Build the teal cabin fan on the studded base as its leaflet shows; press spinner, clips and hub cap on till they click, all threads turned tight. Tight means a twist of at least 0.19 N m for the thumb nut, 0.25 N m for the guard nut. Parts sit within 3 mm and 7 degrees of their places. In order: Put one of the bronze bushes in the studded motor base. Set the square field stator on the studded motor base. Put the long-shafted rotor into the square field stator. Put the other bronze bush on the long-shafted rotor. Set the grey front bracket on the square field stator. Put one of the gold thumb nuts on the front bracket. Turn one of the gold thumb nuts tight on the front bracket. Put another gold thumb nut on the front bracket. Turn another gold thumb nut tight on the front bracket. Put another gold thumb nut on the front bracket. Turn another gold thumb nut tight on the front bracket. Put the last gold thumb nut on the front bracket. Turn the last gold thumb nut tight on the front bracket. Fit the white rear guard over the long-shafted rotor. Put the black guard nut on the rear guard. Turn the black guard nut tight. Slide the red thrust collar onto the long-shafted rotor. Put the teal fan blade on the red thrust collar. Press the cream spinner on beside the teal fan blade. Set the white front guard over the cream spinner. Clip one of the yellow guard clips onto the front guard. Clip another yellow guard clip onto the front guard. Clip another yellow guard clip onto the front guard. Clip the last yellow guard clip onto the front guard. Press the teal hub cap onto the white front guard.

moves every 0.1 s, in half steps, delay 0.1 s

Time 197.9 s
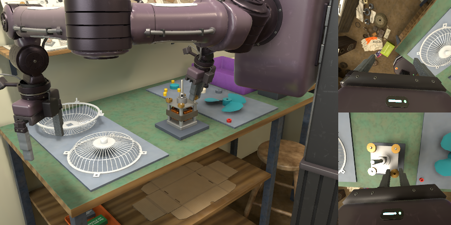C524 R521616543481597517568500574023e574517585 L424601429500600500528500596110e475520377

R502510501
R502510501
R502508501
R502506501
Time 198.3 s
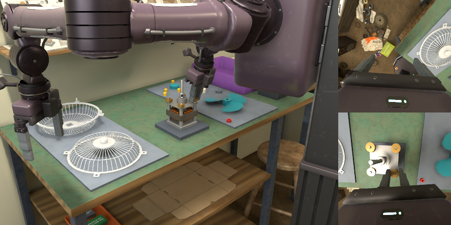C524 R521618543481597517568500574023e573518585 L424601429500600500528500596110e475520377

hold
hold
R504500501500500500510
R504500501500500500509
hold
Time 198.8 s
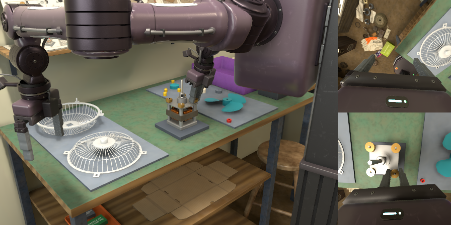C524 R521619543481597518568500574022e573519585 L424601429500600500528500596110e475520377

hold
hold
hold
R502498499497500497500
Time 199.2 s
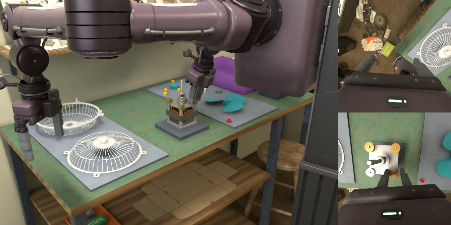C524 R521619543481597518568500574031e573519585 L424601429500600500528500596110e475520377

R502498499490500491500
R502496499486500485500
R505496497484500483500e502494501
R505496497484500483500
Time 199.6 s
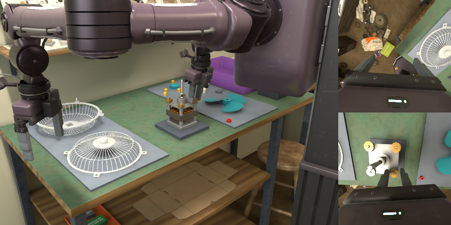C524 R521618543489599510568500573031e574519585 L424601429500600500528500596110e475520377

R504498499484500483500
R504498499489500488500
R502498499495500494500
hold
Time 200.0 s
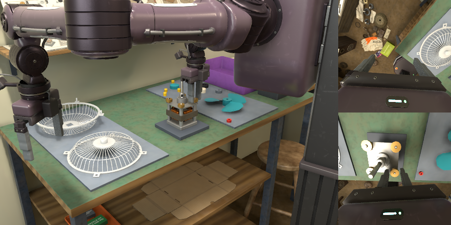C524 R521618543500600500568500573031e574518585 L424601429500600500528500596110e475520377

hold
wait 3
R504500501
R506500502
hold
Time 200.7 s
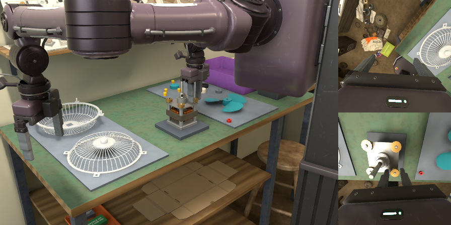C524 R521618543500600500568500573031e574518585 L424601429500600500528500596110e475520377

hold
R502500501
R502500501500492500500
R502498501500454500500
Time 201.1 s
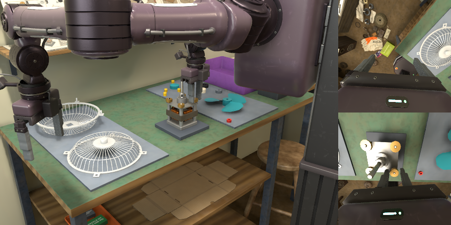C524 R522618543500600500567500574031e574518585 L424601429500600500528500596110e475520377

R502498501499416502500e497484497
R502500501499400502500
R504498501500396500500
R504498501500396500500e492482493
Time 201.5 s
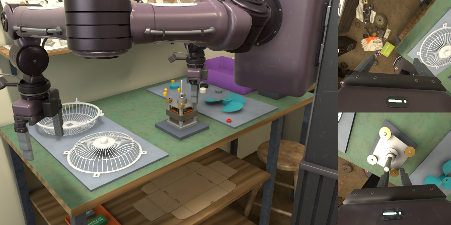C524 R521618543500600500510500599031e573516584 L424601429500600500528500596110e475520377

R502498501500396500500
R504500499500396500500e488478490
R504500499499396502500
R502498501499396502500
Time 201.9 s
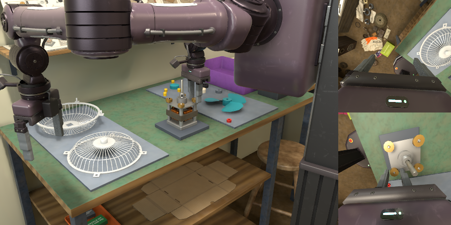C524 R522618543500600500435500576031e572511582 L424601429500600500528500596110e475520377

R502498501500396500500
R504500501500396500500
R502500501500396500500e493496496
R502498501500396500500
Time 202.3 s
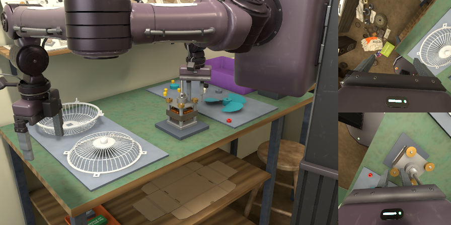C524 R522618543500600500400500506031e570507581 L424601429500600500528500596110e475520377

R502498501500404500500
R504498501500440500500
R504500499
R504500501500498500500
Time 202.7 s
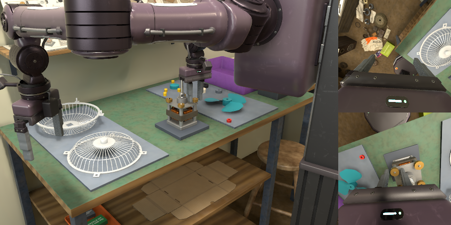C524 R522618543501600500413501451031e569505580 L424601429500600500528500596110e475520377

R502500501500500500469
R502498501
hold
hold
R504498501500508500500
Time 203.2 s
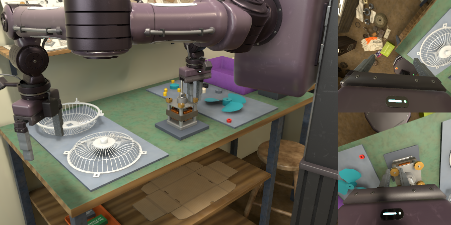C524 R521618543501600500413501451024e569505580 L424601429500600500528500596110e475520377

R504498501500546500500
R504500501500588500500
R504500501500604500500
R504500501500606500500
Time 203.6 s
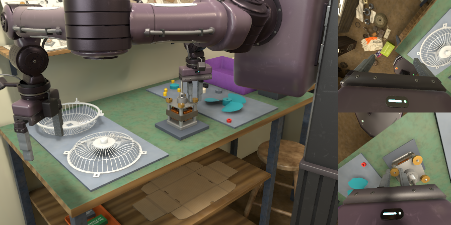C524 R521618543501600500401501484023e570508581 L424601429500600500528500596110e475520377

R502500501500608500500e506516508
R502500501500608500500
R502500501500608500500
R502500501500608500500
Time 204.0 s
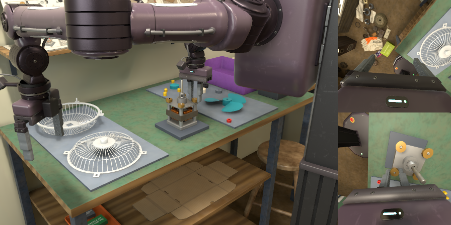C524 R522618543500600500422500562023e572512583 L424601429500600500528500596110e475520377

R502500501500608500500
R502500501500608500500e499516502
R501500502500608500500
R501500502500608500500
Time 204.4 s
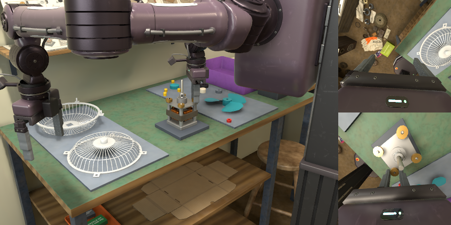C524 R522618543500600500494500600023e574517585 L424601429500600500528500596110e475520377

R501500502500608500500
R501500502500608500500e501514502
R501500502500608500500
R501500502500608500500
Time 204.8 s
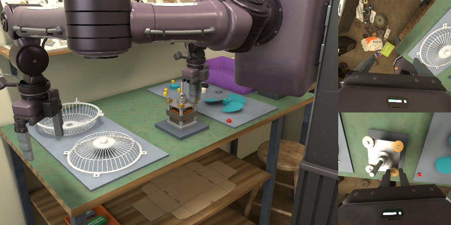C524 R522618542500600500570500572023e575521585 L424601429500600500528500596110e475520377

R501500504500608500500e500516500
R503500505500606500500e493492496
R503500505501608498500
R503500505501608498500e496506499
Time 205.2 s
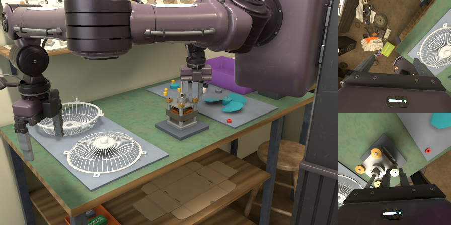C524 R521618542499600500600501497023e576523586 L424601429500600500528500596110e475520377

R503500503500608500500e493496496
R503500503501608498500e492488498
R503500503501608498500
R503500503501608498500e496510499
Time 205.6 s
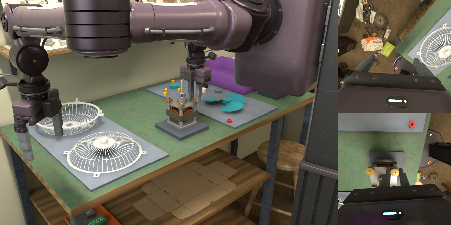C524 R521618542500600500565500424023e575522586 L424601429500600500528500596110e475520377

R505500504500606500500e495494496
R505500504500606500500
R505500504500608500500e500510500
R505500504501600498500
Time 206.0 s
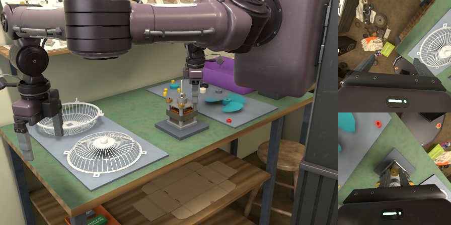C524 R521618543500600500488500401023e575523586 L424601429500600500528500596110e475520377

R504500501501562498500
R504500501500522500500
hold
hold
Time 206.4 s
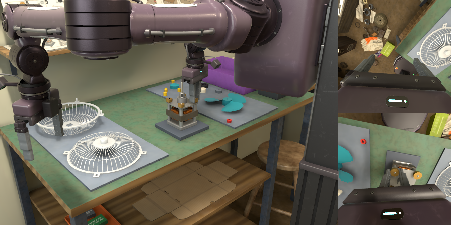C524 R521618543500600500442500418023e576525586 L424601429500600500528500596110e475521377

R504500501500498500510
R504500501500498500508
hold
hold
hold
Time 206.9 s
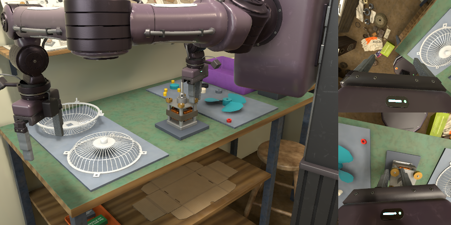C524 R521618543500600500443500418032e576525586 L424601429500600500528500596110e475521377

hold
R502498499500476500500
R502498501500432500500e494484498
R504500501499402502500
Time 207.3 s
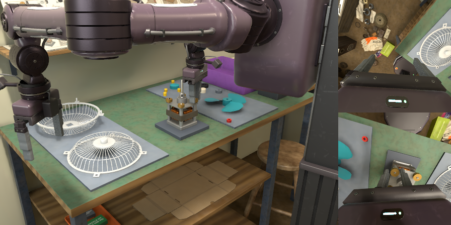C524 R522618543501600500456500410031e576525586 L424601429500600500528500596110e475521377

R504500501499394502500
R502498501500392500500e489482495
R502498501502392501500
R502500501501394502500
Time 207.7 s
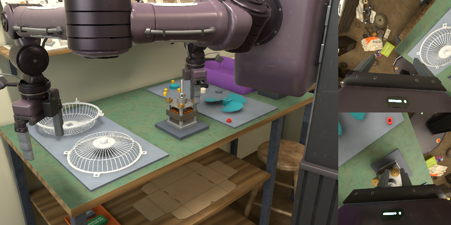C524 R521618543500600500536500407031e575521585 L424601429500600500528500596110e475520377

R504500499500394500500e495482496
R504498501500392500500
R502498501500392500500
R502498501500394500500e490480493
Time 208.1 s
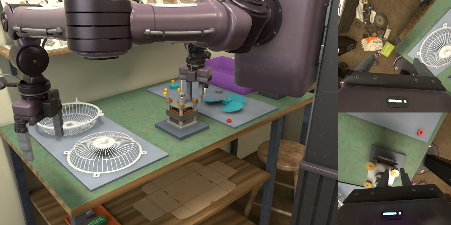C524 R522618543500600500593500463031e574517584 L424601429500600500528500596110e475521377

R502500499499394502500
R502500499499392502500e493480494
R504498501500392500500
R502498501500394500500
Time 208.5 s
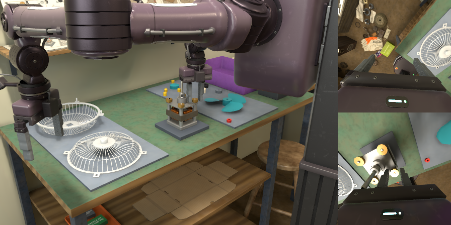C524 R521618543500600500590500544031e572513583 L424601429500600500528500596110e475520377

R502500501500394500500e488480490
R504498501499392502500
R504498501499392502500e499494498
R504500499500394500500
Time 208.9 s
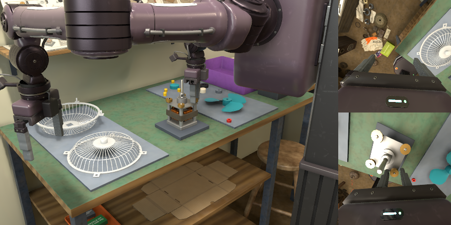C524 R521618543500600500528500596031e571508581 L424601429500600500528500596110e475520377

R504500501500394500500
R502498501499394502500e501506502
R502498499499392502500
R504500501500392500500e496500499
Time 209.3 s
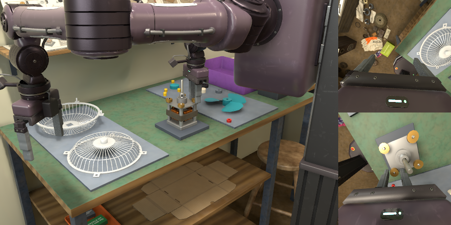C524 R521618543500600500449500586031e571508581 L424601429500600500528500596110e475520377

R502500501500394500500e494504498
R502498501500394500500
R502498501500392500500e498504501
R502498501499392502500
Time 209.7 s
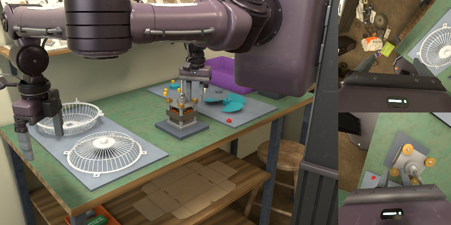C524 R522618543501600500402501520031e570507581 L424601429500600500528500596110e475520377

R504500501499394502500
R504500501500418500500
R502498499500462500500
hold
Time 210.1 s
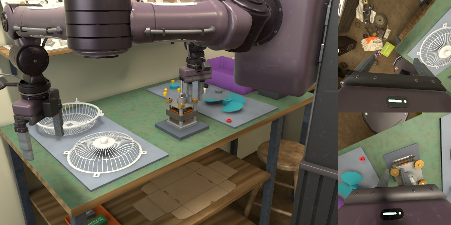C524 R521618543500600500411500455031e570506580 L424601429500600500528500596110e475520377

R504500501500500500500
R504500501500500500469
hold
hold
hold
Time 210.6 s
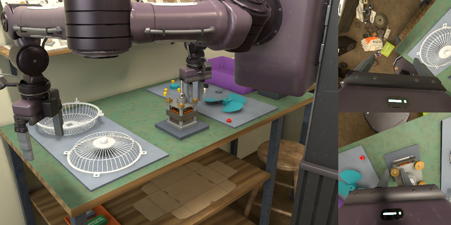C524 R522618543500600500412500453031e570506580 L424601429500600500528500596110e475520377

hold
hold
R504500501500526500500
R504500501500570500500
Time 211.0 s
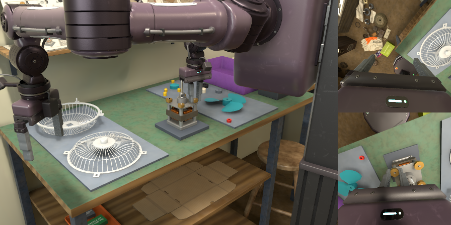C524 R521618543500600500410500456022e570506580 L424601429500600500528500596110e475520377

R504500501500598500500
R504500501500606500500
R504500501500606500500e503518505
R504500501500606500500
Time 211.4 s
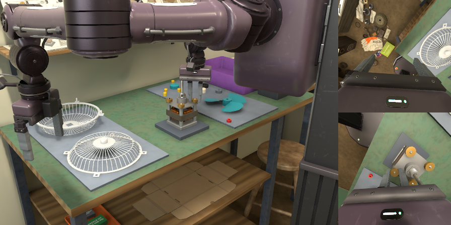C524 R522618543500600500404500528022e571510582 L424601429500600500528500596110e475520377

R502500501500608500500
R502500501500608500500
R502500501500608500500
R501500502498608499500e501516502
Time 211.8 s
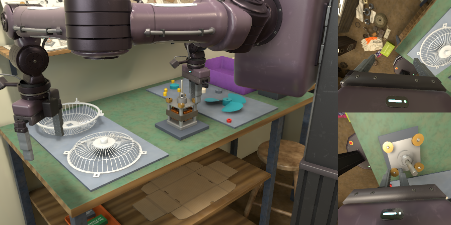C524 R522618543500600500456500590022e573515584 L424601429500600500528500596110e475520377

R501500502498608499500
R501500502500608500500
R501500502500608500500
R501500502500608500500e501514502
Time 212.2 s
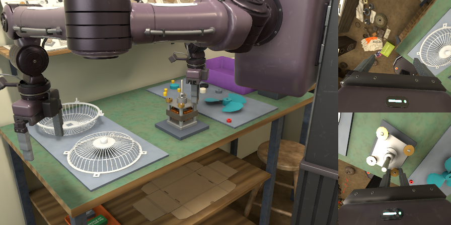C524 R522618542500600500537500593022e574519585 L424601429500600500528500596110e475520377

R501500502500608500500
R501500502500608500500
R503500503500608500500
R503500503500608500500e498508499
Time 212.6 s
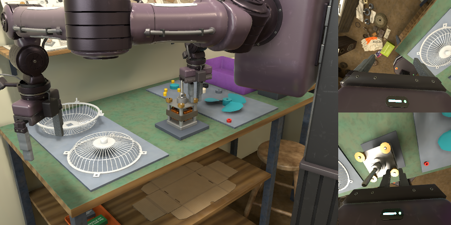C524 R522619542499600500594501535022e576523586 L424601429500600500528500596110e475520377

R503500503500608500500e491490495
R503500503500608500500
R503500503500608500500e498508499
R503500503498608499500e493492496
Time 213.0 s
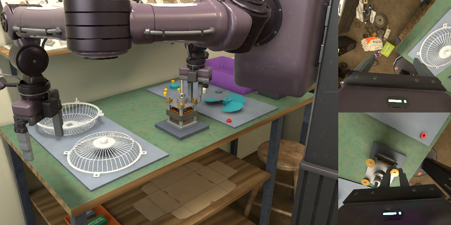C524 R521619542499600500589501454022e576523586 L424601429500600500528500596110e475520377

R503500503498606499500
R503500503501608498500e494506498
R503500503501608498500e492498498
R503500503501608498500e492492498
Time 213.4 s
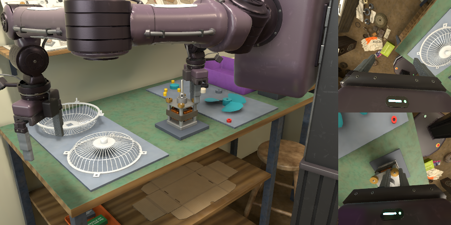C524 R521619543500600500526500403022e576524586 L424601429500600500528500596110e475521377

R503500503500608500500
R503500503500608500500e498508499
R503500503500582500500
R503500503500538500500
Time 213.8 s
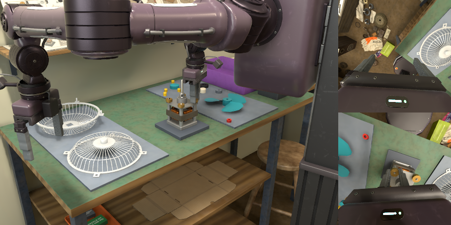C524 R521619543500600500448500414022e575524586 L424601429500600500528500596110e475520377

hold
hold
R503500503500498500510
R503500503500498500509
hold
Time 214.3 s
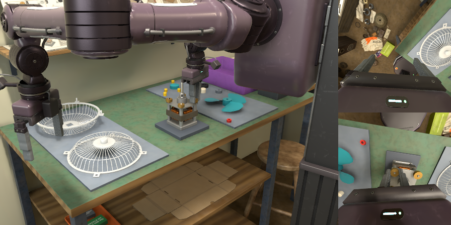C524 R521619543500600500440500420022e576524586 L424601429500600500528500596110e475520377

hold
R502498499500492500500
R503498497500454500500
R502498499500412500500
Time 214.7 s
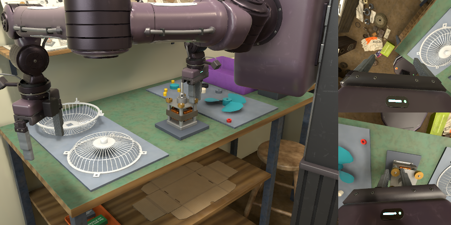C524 R522619543500600500442500418031e576524586 L424601429500600500528500596110e475520377

R502500501500396500500e491484495
R502500501500392500500
R502498499500392500500e491482495
R504498501500392500500
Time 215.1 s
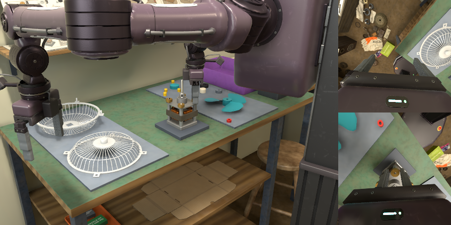C524 R521619543500600501513500401031e574521585 L424601429500600500528500596110e475521377

R504500501499392502500e497482497
R504500499499394502500
R502498501500394500500
R502498501500392500500e490480493
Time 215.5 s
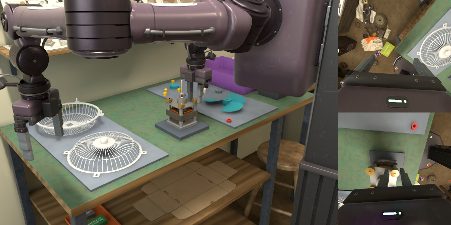C524 R522619543499600500582501443031e574517585 L424601429500600500528500596110e475520377

R500498500499392502500
R502500501500392500500
R504500499500392500500e488480490
R504498499499392502500
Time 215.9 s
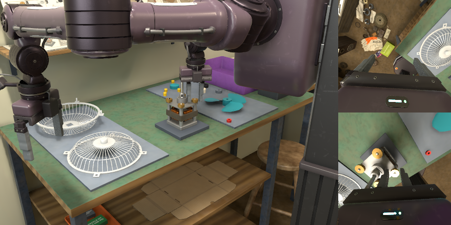C524 R521619543500600500597500523031e572514583 L424601429500600500528500596110e475520377

R504498501499394502500
R502498501500394500500e488480490
R502500501500392500500e490488493
R502500501499392502500e495500496
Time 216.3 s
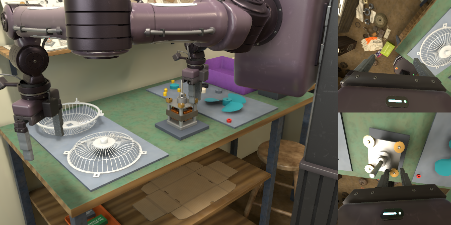C524 R522619543500600500549500587031e571509581 L424601429500600500528500596110e475520377

R504500501499394502500
R504498501499392502500e500502500
R504498499500392500500
R502500499500394500500e491500495
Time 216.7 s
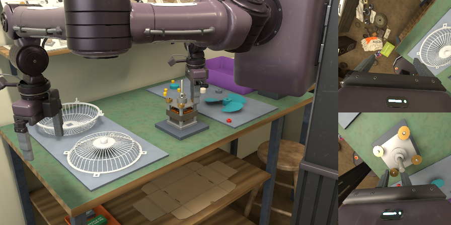C524 R521619543500600500468500595031e571508581 L424601429500600500528500596110e475520377

R502498501500392500500e498506501
R502498501499392502500
R504500501499392502500e501506502
R504500501500392500500
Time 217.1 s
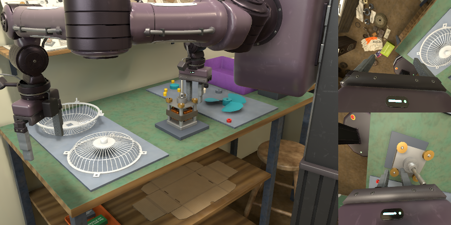C524 R521619543500600500409500540031e570508581 L424601429500600500528500596110e475520377

R504500501500394500500
R502498501500400500500
R502498499500438500500
R504500501500480500500
